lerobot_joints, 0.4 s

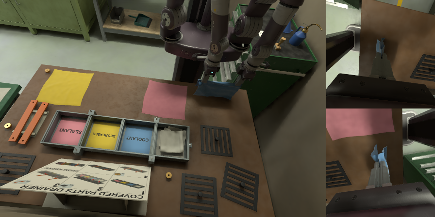R joints -47 2 46 109 0 23 -43, 254 22 146, 0 1 -100, -100 0 0, 2. L joints 7 0 35 137 0 8 -97, 249 212 146, 0 0 -100, 100 0 0, 2. Torso joints 802. Base. Camera 890 -208 812, -53 2 -85, -9 99 8
{"right_j1.pos": -47.3, "right_j2.pos": 1.9, "right_j3.pos": 45.9, "right_j4.pos": 109.1, "right_j5.pos": 0.5, "right_j6.pos": 22.7, "right_j7.pos": -43.2, "right_grip.pos": 2, "left_j1.pos": 6.8, "left_j2.pos": 0.3, "left_j3.pos": 35.3, "left_j4.pos": 137.0, "left_j5.pos": 0.0, "left_j6.pos": 7.6, "left_j7.pos": -96.7, "left_grip.pos": 3, "t1.pos": 802.4, "forward.pos": 0.0, "left.pos": 0.0, "turn_left.pos": 0.0}

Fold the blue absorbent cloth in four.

{"right_j1.pos": -42.7, "right_j2.pos": 7.9, "right_j3.pos": 45.9, "right_j4.pos": 103.4, "right_j5.pos": 0.3, "right_j6.pos": 22.3, "right_j7.pos": -47.7, "right_grip.pos": 2, "left_j1.pos": 5.8, "left_j2.pos": 7.0, "left_j3.pos": 35.9, "left_j4.pos": 129.4, "left_j5.pos": -0.2, "left_j6.pos": 7.7, "left_j7.pos": -95.5, "left_grip.pos": 2, "t1.pos": 802.4, "forward.pos": 0.0, "left.pos": 0.1, "turn_left.pos": 0.0}
